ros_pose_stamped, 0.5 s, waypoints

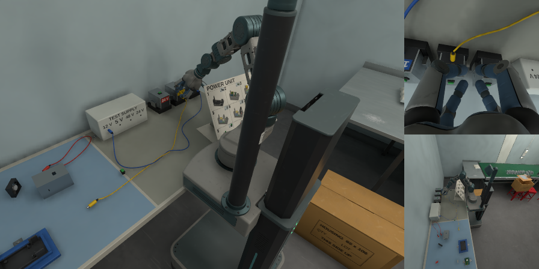R 587 -217 119, 59 16 -79, 36 82 44, 29, tips 0 -24 157, 23 0 157, 0 24 158, -24 0 158. Base. Camera -248 555 735, 51 -59 -63, -73 -68 5
pose: {position: {x: 0.5866, y: -0.2175, z: 0.1187}, orientation: {x: 0.246, y: 0.913, z: 0.165, w: 0.281}}
gripper: {position: 0.0286}
thumb: {thumb_x: 0.0000, thumb_y: -0.0238, thumb_z: 0.1572}
index: {index_x: 0.0234, index_y: 0.0000, index_z: 0.1575}
middle: {middle_x: 0.0000, middle_y: 0.0238, middle_z: 0.1576}
ring: {ring_x: -0.0237, ring_y: 0.0000, ring_z: 0.1575}
base: {forward: 0.0000, left: 0.0000, turn_left: 0.000}

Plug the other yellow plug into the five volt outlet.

pose: {position: {x: 0.5201, y: -0.0359, z: 0.1096}, orientation: {x: 0.066, y: 0.946, z: 0.212, w: 0.238}}
gripper: {position: 0.0287}
thumb: {thumb_x: 0.0000, thumb_y: -0.0241, thumb_z: 0.1577}
index: {index_x: 0.0233, index_y: 0.0000, index_z: 0.1575}
middle: {middle_x: 0.0000, middle_y: 0.0240, middle_z: 0.1573}
ring: {ring_x: -0.0241, ring_y: 0.0000, ring_z: 0.1576}
base: {forward: 0.0002, left: 0.0000, turn_left: 0.000}
